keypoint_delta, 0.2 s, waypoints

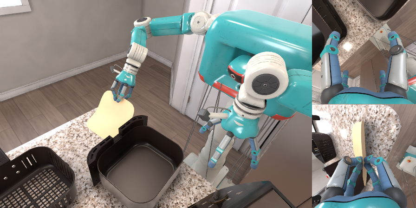R -119 532 635, -34 82 -46, 91 41 6, 5, tips 0 -10 122, 8 0 122, 0 9 122, -9 0 122. L 216 382 298, 0 100 0, -72 0 69, 126, tips 0 73 123, 73 0 123, 0 -73 123, -73 0 123. Camera 1543, 6 65 76, 100 -9 0

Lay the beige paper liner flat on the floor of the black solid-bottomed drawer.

R485477480509506505501502505t500502499i497500498m500498498r502500498 L500499501
